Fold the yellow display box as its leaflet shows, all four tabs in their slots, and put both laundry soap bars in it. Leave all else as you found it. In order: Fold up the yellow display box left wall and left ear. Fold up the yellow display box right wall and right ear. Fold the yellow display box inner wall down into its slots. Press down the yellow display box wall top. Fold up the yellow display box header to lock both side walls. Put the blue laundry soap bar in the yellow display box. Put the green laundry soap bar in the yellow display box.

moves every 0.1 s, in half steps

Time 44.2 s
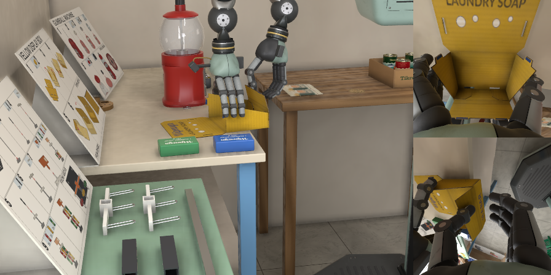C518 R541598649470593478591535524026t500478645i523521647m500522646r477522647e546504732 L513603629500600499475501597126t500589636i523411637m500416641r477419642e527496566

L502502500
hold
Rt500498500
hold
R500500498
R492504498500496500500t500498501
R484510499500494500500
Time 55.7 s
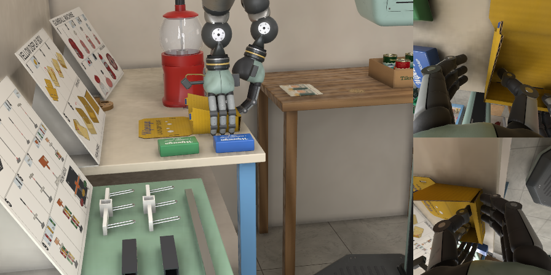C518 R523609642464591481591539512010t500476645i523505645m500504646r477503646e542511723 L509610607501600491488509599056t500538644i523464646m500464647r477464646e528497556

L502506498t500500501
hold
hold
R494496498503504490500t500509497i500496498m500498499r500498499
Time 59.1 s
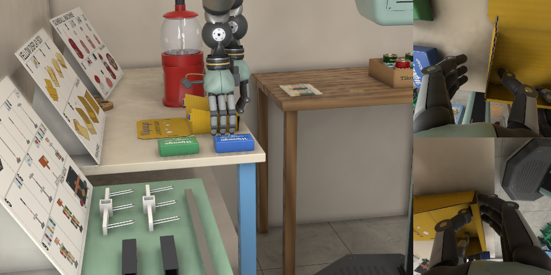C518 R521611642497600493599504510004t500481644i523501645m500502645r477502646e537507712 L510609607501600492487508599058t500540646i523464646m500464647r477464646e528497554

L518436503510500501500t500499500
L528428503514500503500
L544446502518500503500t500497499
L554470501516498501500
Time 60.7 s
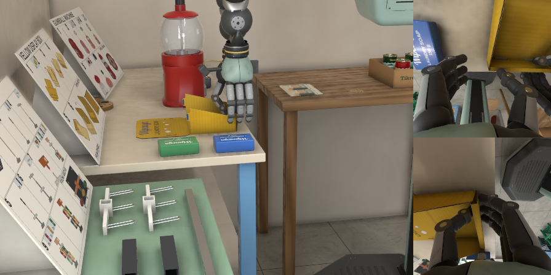C518 R521611642497600493599504510004t500481644i523501645m500502645r477502646e537508712 L520602607499600507489493599055t500537645i523464646m500464647r477464646e532494539

L502512500
L502512500
L502516498
L498516498t500502501
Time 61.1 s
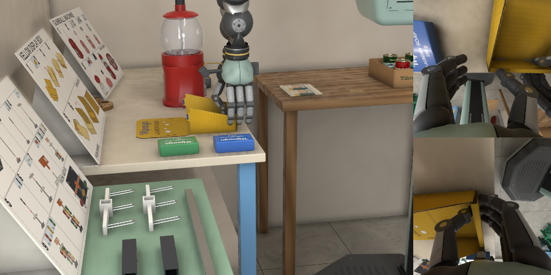C518 R521611642497600493599504510004t500480644i523501645m500502645r477502646e537508712 L520602608499600509489491599054t500536644i523464646m500464647r477464646e532495538

L496516496
L494514496t500503502
L494514496
hold
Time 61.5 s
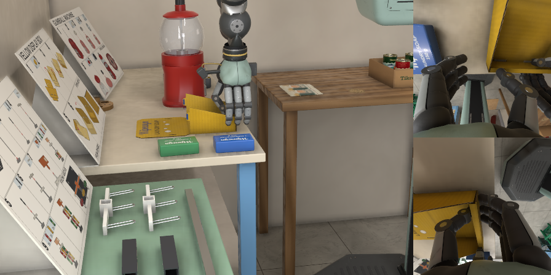C518 R521611642497600493599504510004t500480644i523501645m500502645r477501646e537508712 L519602607499600509490491599054t500536644i523464646m500464647r477464646e532495537

Lt500504502
hold
hold
L498492498t500508502i500496500m500497500r500497500
L492468494496498500500t500513501i500493500m500493500r500493500
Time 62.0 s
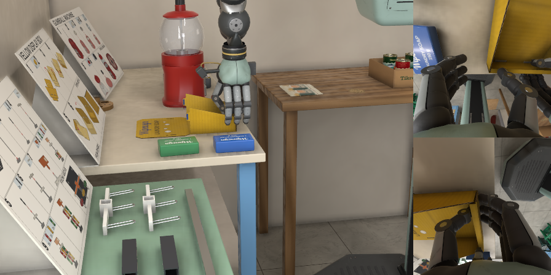C518 R521611642497600493599503510004t500480644i523501645m500502645r477501646e537508712 L518601607499600509489491599060t500540646i523463646m500463647r477463646e532495537

L467448490504500502500t500512500i500490500m500490500r500490500e511466481
L443442479514500503500t500506499e524466453
R506498500498500506500 L426448472522502503500
R506498498499500510500 L414462470526502503500
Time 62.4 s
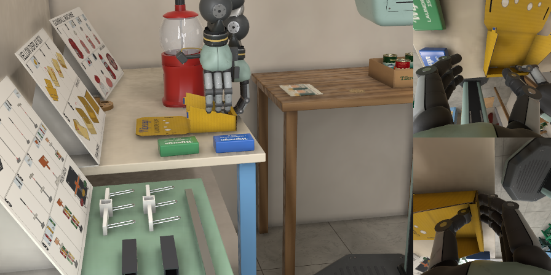C518 R521611642495600493599505510004t500480644i523501645m500502645r477501646e537508713 L507591603498598519490481598076t500548645i523455647m500455647r477455646e537489528

R504500500499500510500 L407480479530500502500
R504500502499500510500 L401498487532500502500
R504500502499500512500 L402512493530500504500
R504500502499500512500 L402518495530500504500
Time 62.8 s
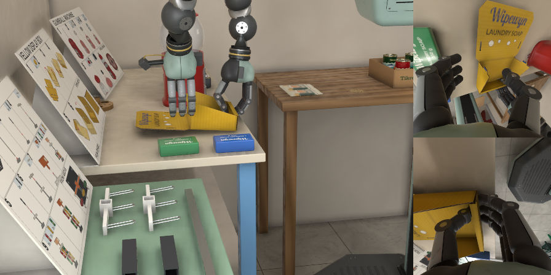C518 R521611642486599492598515510004t500480644i523501645m500502645r477501646e537508714 L483590600496590543491457590076t500548645i523454646m500454647r477454646e539495522

R504500502501500510500 L404520499532500504500
R506498502501500510500 L404522499532498504500
R506500502499500512500 L408526499530498504500
R506500502499500512500 L414530504526498503500
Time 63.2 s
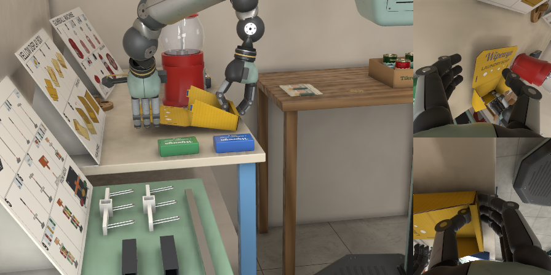C518 R522611642478597491597523509004t500480644i523501645m500501645r477501646e538509715 L461595600494577563493437577076t500548645i523454646m500454647r477454646e535507529

L439542515514498501500
L461550522506500502500
L483532517
hold
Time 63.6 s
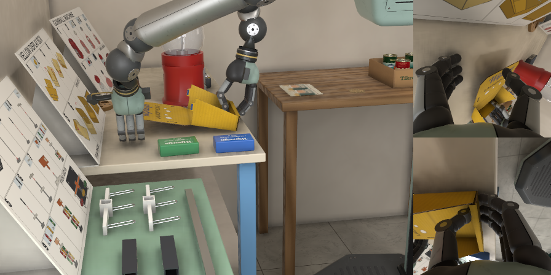C518 R522611642477597491597524509004t500480644i523501645m500501645r477501646e538509715 L453603603494574567493433574076t500548645i523454646m500454647r477454646e531516543

hold
hold
L501498520
L500500540
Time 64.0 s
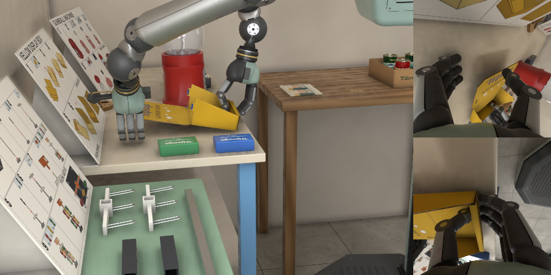C518 R522611642477597491597524510004t500480644i523501645m500501645r477501646e538509715 L453603604494574567493433574076t500548645i523454646m500454647r477454646e531517543

R500500502500500498500 L500500548
R500498502500500496500 L500498544
R500496500499500490500 L501498526
R498496498501500484500
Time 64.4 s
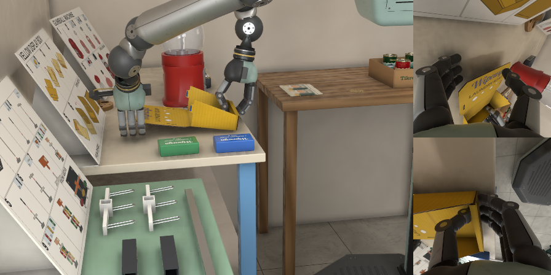C518 R522611642483598491598518509004t500480644i523501645m500501645r477501646e538509715 L452603613494574567493433574076t500548645i523454646m500454647r477454646e530517549

R496498498503500480500
R496498498501500480500t500512496i500494498m500497500r500494498
R498498500499500488500
L504498502
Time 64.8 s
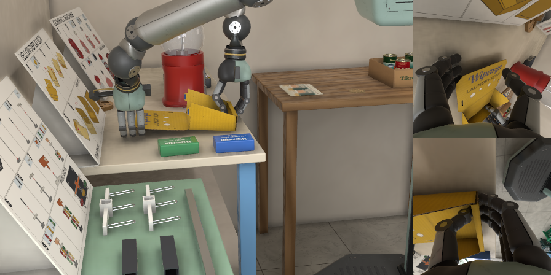C518 R521611642493599492599507510004t500481644i523502646m500502646r477501646e537508713 L452603613494574567493433574076t500548645i523454646m500454647r477454646e530517549

Ri500493497m500495498r500493497
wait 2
R502498500
Rt500506498i500497499m500498499r500497499
Rt500501500i500500501m500500501r500500501
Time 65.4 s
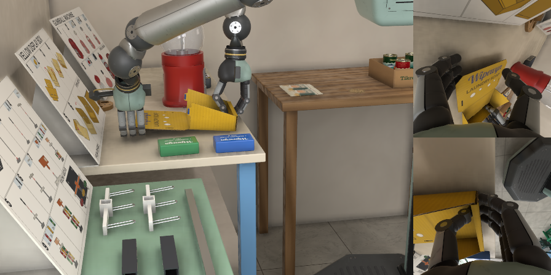C518 R521611642494599492599507510004t500480644i523502646m500502646r477502647e537508713 L452603613494574567493433574076t500548645i523454646m500454647r477454646e530517549

Rt500499500i500501500m500501500r500501500
hold
Rt500499499i500501499m500501499r500501499
Ri500502500m500502500r500502500
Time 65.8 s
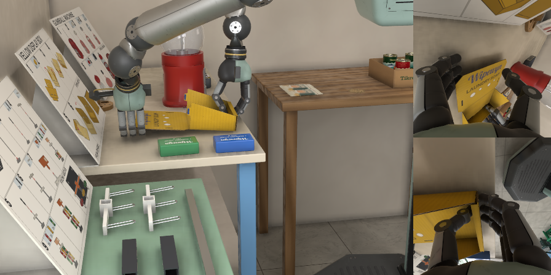C518 R521611642493599492599507510007t500478644i523503646m500503646r477503646e537508713 L453603613494574567493433574076t500548645i523454646m500454647r477454646e530517549

Rt500495500i500505500m500505500r500505500
Rt500491500i500512500m500513500r500512500
Rt500490500i500517500m500518500r500517500
Rt500493500i500516500m500516501r500516500
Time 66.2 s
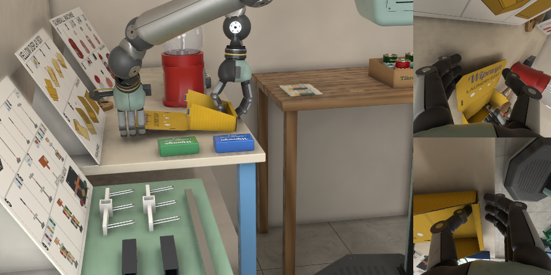C518 R521611642493599492599507510027t500471644i523515646m500516646r477515646e537508713 L453603613494574567493433574076t500548645i523454646m500454647r477454646e530517549

Rt500497500m500510501
Rt500500501
Rt500502500
R502496500t500503500
Rt500503500
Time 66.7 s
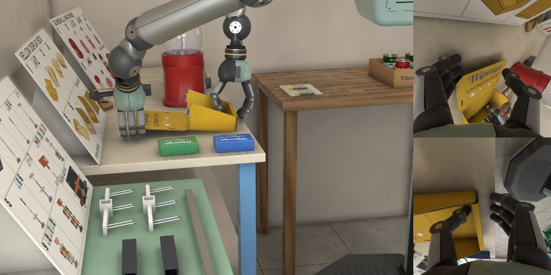C518 R521611642493599492599507510035t500470645i523523646m500522647r477523646e537508713 L452603613494574567493433574076t500548645i523454646m500454647r477454646e530517549

R502494500t500503500
R502486500t500503500
R502472500t500503500
R500462502t500503500
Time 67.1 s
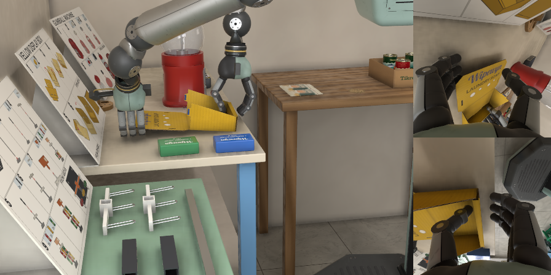C518 R521608642494599492599507510031t500473645i523523646m500522647r477523646e537506714 L452603613494574567493433574076t500548645i523454646m500454647r477454646e530517549

R500460502
R506466500502500500500
R514474501504502500500
R522482501504502500500
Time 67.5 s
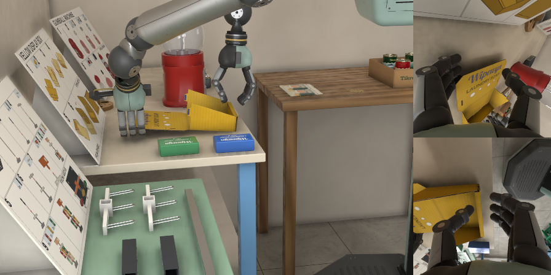C518 R522600642493600493599507509029t500475645i523523646m500522647r477523646e537502714 L452603613494574567493433574076t500548645i523454646m500454647r477454646e530517549

R526492503504502500500
R522496503504502500500
hold
hold
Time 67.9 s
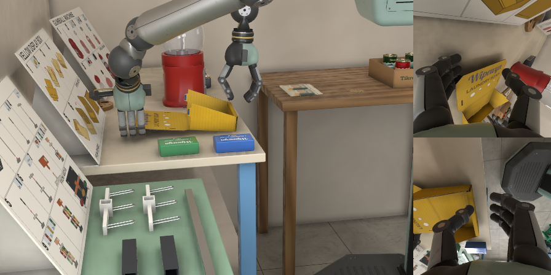C518 R526599643493600496599507508029t500475645i523523646m500522647r477523646e537501713 L453603613494574567493433574076t500548645i523454646m500454647r477454646e530517549

hold
hold
hold
R504510500e498500498
R504518500
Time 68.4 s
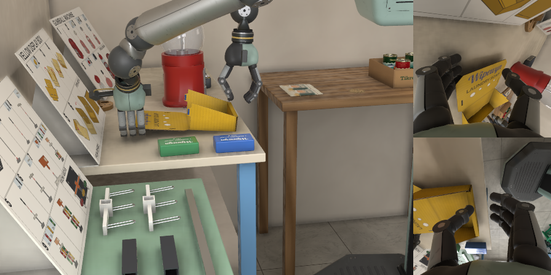C518 R526600643494600496599507508029t500475645i523523646m500522647r477523646e537501713 L452603613494574567493433574076t500548645i523454646m500454647r477454646e530517549

R504516500
R502514500500502500500
R502510500
R502512502t500499501
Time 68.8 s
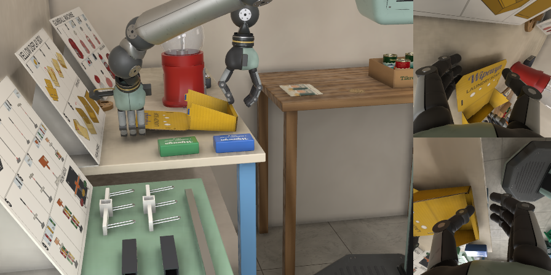C518 R526602642493600496599508507028t500477644i523523646m500522647r477523646e537502712 L453603613494574567493433574076t500548645i523454646m500454647r477454646e530517549

R500514502
R498514502t500498502
R498514502t500497502
R498514502
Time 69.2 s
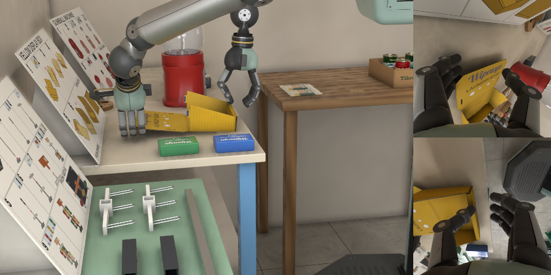C518 R525602642492600496599509507026t500478643i523523646m500522647r477523646e537502712 L453603613494574567493433574076t500548645i523454646m500454647r477454646e530517549

R500514502t500495503
Rt500494503
Rt500493503
Rt500492503
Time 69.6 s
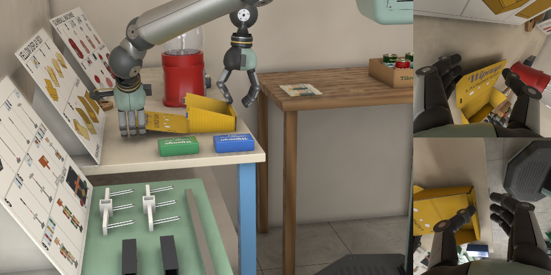C518 R524602642492600496599509507026t500479644i523523646m500522647r477523646e536502712 L453603613494574567493433574076t500548645i523454646m500454647r477454646e530517549

Rt500492504 L502496500
Rt500491504 L504484504r500500501
Rt500491504 L506470508
Rt500491503 L515456511
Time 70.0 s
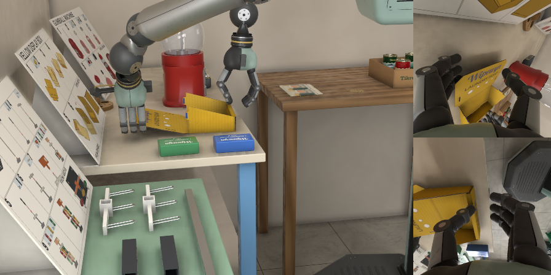C518 R524602642491600496599509507027t500478644i523523646m500522647r477523646e536502712 L453600614494574567493433574076t500548645i523454646m500454647r477453647e530515547

Rt500490503 L523450513500502500500
L529448511r500502500
L531452512
Rt500490503 L533452512500500500500r500503500
